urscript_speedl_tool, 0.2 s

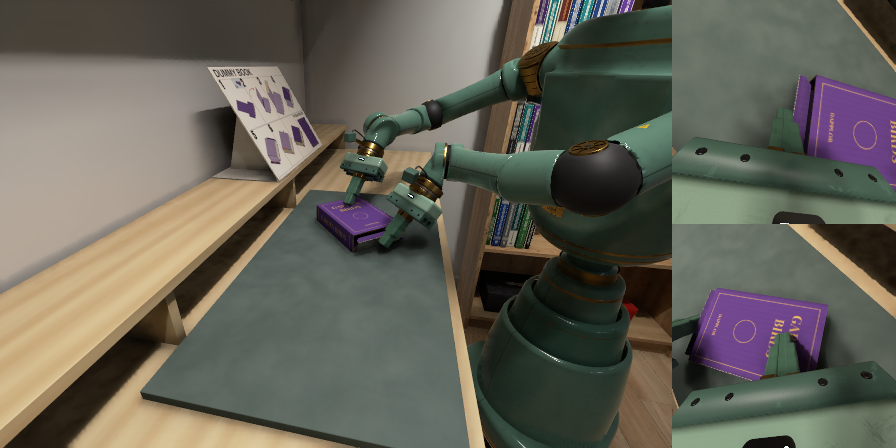R 31 309 765, -41 76 -51, -79 0 62, 0. L 105 340 609, -60 76 -25, -46 -8 88, 0. Base. Camera 384, 0 44 90, 100 1 0

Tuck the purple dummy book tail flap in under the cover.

speedl(in_tool([0.000, 0.000, 0.000, 0.00, 0.00, 0.00]), a=5) # right
rq_move(255) # right
speedl(in_tool([0.009, 0.021, -0.010, 0.19, 0.02, 0.17]), a=5) # left
rq_move(255) # left
set_base([0.000, 0.000, 0.00])
